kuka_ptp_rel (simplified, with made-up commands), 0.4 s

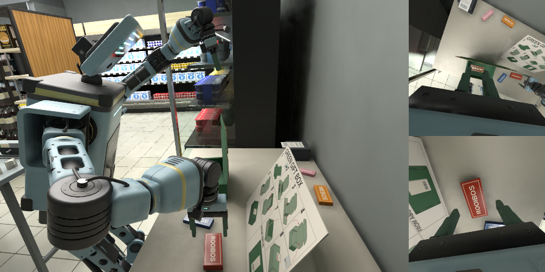R joints 93 71 -90 113 -101 78 -33, 411 -377 93, 0 0 -100, -97 24 0, 83. L joints 139 8 -80 51 -84 108 -144, 573 82 535, 25 -4 -97, -16 -99 0, 25. Torso joints 466. Base. Camera 338 -904 604, 14 93 -35, 98 -18 -7

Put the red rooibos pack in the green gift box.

R: PTP_REL {A1 -3.88, A2 -3.17, A3 -1.35, A4 -3.61, A5 -3.13, A6 -4.16, A7 -0.49}
R: GRIP(80.3)
L: PTP_REL {A1 -0.01, A2 -0.06, A3 -0.02, A4 -0.16, A5 -0.02, A6 -0.01, A7 -0.10}
